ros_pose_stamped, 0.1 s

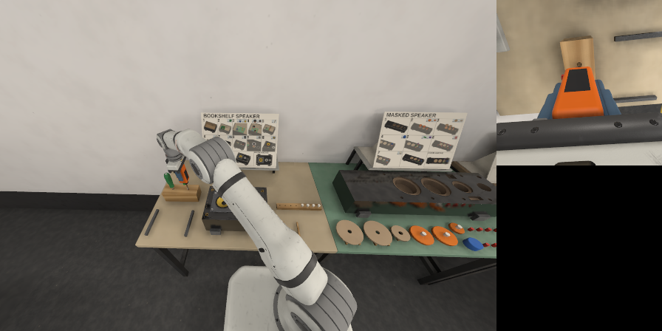R 564 509 190, 1 1 -100, -100 1 -1, 42. Base. Head 2 44. Camera 6 154 816, 71 2 -70, 4 -100 0
pose: {position: {x: 0.5638, y: 0.5090, z: 0.1902}, orientation: {x: -0.703, y: 0.711, z: 0.001, w: 0.009}}
gripper: {position: 0.0418}
base: {forward: 0.0000, left: 0.0000, turn_left: 0.000}
head: {pan: 0.035, tilt: 0.773}

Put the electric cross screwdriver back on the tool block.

pose: {position: {x: 0.5630, y: 0.5090, z: 0.1659}, orientation: {x: -0.703, y: 0.711, z: 0.001, w: 0.010}}
gripper: {position: 0.0318}
base: {forward: 0.0001, left: 0.0001, turn_left: 0.000}
